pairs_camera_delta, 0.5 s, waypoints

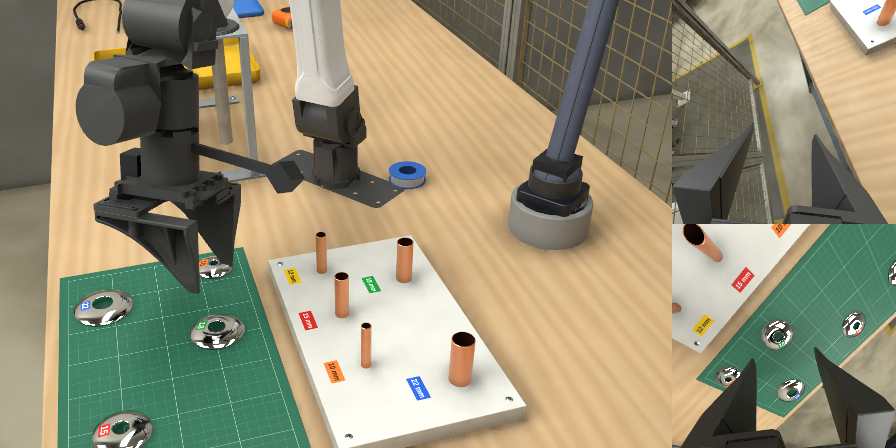R -128 45 807, -5 94 34, -30 31 -90, 75. L 346 169 560, -65 74 18, 15 -11 98, 75. Camera 552, -2 -84 -54

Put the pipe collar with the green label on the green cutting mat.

R: position x=+6 y=-33 z=-4 rotation rx=-6.0 ry=-0.8 rz=+1.9
